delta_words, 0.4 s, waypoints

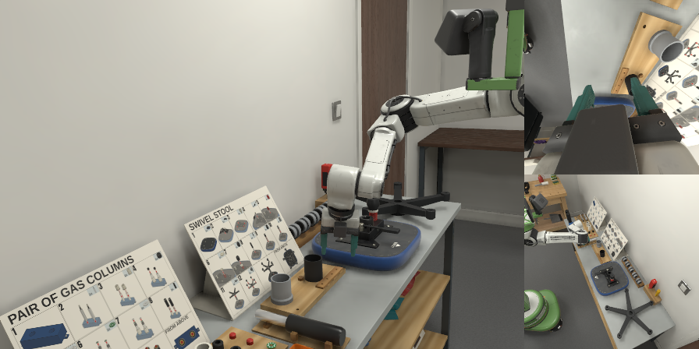R 177 541 1204, -2 96 30, -99 -7 14, 68. Base. Camera 729, -2 25 97, 100 6 0

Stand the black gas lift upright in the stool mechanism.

R left 29 down 38 near 93 tipaway 8 ccw 38 tipleft 1 B500500500
